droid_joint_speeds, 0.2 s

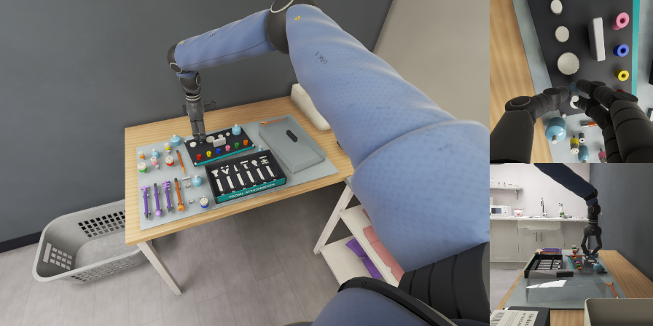R joints 97 15 -126 61 -64 23 -29, 972 -159 68, -3 1 -100, -98 21 3, 8, tips 0 -15 176, 15 17 178, -15 14 178. Torso joints 700. Camera 133 -35 756, 63 -26 -73, -38 -93 0

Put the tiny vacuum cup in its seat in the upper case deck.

[-0.05, -0.05, -0.03, -0.11, -0.02, 0.06, -0.05, 1.00, 0.000, 0.000, 0.000, 0.000, 0.000, 0.000, 0.000, 0.000, 0.000, 0.000]
